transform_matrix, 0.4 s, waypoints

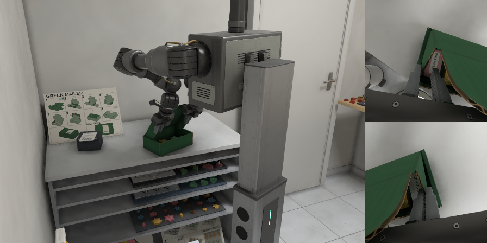R 466 -112 134, 51 0 -86, -8 -100 -5, 2. L 463 87 137, 50 0 -86, 6 -100 4, 20. Base. Camera -750 969 728, 71 -62 -34, -66 -75 -1
right matrix: 0.857 -0.084 0.509 0.466 -0.099 -0.995 0.002 -0.112 0.506 -0.052 -0.861 0.134; gripper: 0.002
left matrix: 0.861 0.060 0.504 0.463 0.072 -0.997 -0.005 0.087 0.503 0.041 -0.864 0.137; gripper: 0.020
base: 0.000 0.000 0.000

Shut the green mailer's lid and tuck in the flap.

right matrix: 0.864 -0.082 0.496 0.467 -0.093 -0.996 -0.003 -0.113 0.494 -0.044 -0.868 0.131; gripper: 0.000
left matrix: 0.855 0.002 0.519 0.443 0.004 -1.000 -0.003 0.109 0.519 0.005 -0.855 0.166
